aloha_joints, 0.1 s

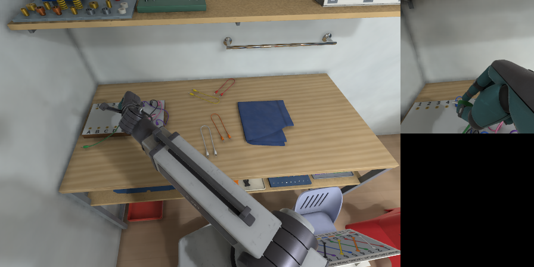R joints -42 93 28 -37 -35 93, 604 443 1058, 38 64 -67, 92 -33 20, 0, tips 16 40 122, 16 62 122, 7 33 74, -8 30 66, -17 30 59. Torso joints 635. Base. Head -5 53. Camera 27 166 1606, 60 -5 -80, -8 -100 0
[-0.735, 1.620, 0.028, -0.642, -0.609, 1.618, 0.00, 0.016, 0.040, 0.122, 0.016, 0.062, 0.122, 0.007, 0.033, 0.074, -0.008, 0.030, 0.066, -0.017, 0.030, 0.059, 0.635, 0.000, 0.000, 0.000, -0.081, 0.929]

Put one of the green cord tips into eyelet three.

[-0.677, 1.553, 0.012, -0.630, -0.526, 1.604, 0.00, 0.017, 0.049, 0.119, 0.017, 0.054, 0.120, 0.007, 0.033, 0.073, -0.008, 0.030, 0.065, -0.016, 0.031, 0.060, 0.635, 0.000, 0.000, 0.000, -0.081, 0.929]
